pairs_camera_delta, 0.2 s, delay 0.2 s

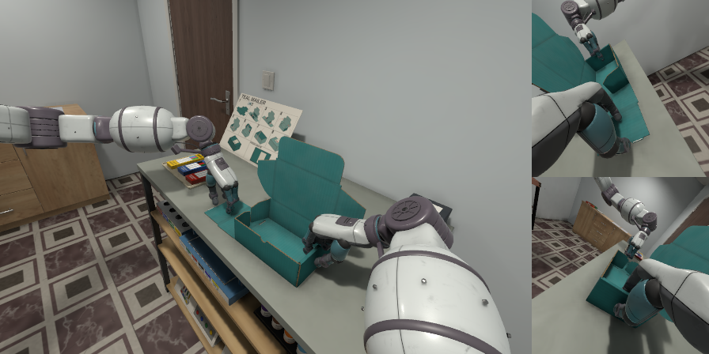R 124 199 606, -21 76 61, -69 -56 46, 0, tips 22 49 151, 25 73 154, 9 56 79. L -145 92 821, -9 85 51, -78 -38 49, 26, tips 21 -26 153, 22 -90 155, 9 -55 93. Base. Camera 509, 5 -87 -48

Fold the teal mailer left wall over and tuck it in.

R: position x=-1 y=+14 z=+6 rotation rx=-0.8 ry=-0.2 rz=+0.2 thumb thumb_x=+2 thumb_y=+16 thumb_z=-6 index index_x=+3 index_y=-18 index_z=-7 middle middle_x=+0 middle_y=-1 middle_z=+0 | L: position x=+0 y=+10 z=+8 rotation rx=+0.7 ry=-0.3 rz=+0.5 grip=+1 thumb thumb_x=+0 thumb_y=+1 thumb_z=+0 index index_x=-1 index_y=+0 index_z=+0 middle middle_x=+0 middle_y=+0 middle_z=+0 | base forward=+0 left=+0 turn_left=+0.0
